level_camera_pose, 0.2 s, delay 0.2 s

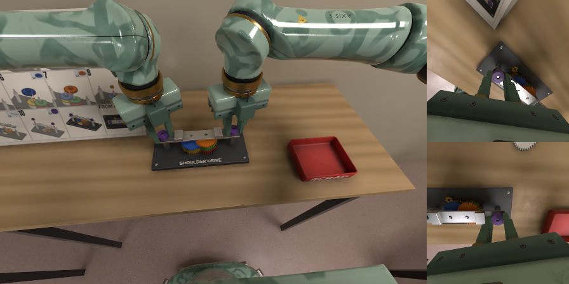R 49 321 264, 0 100 0, 95 0 31, 23. L -120 321 248, 0 100 0, 83 0 56, 25. Base. Camera 403, 0 82 57, 100 0 0
R512580316500600500595500531023 L470580312500600500583500556025 B500500500

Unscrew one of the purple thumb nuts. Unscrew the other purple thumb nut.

R512580317500600500531500595013 L470580312500600501502499600015
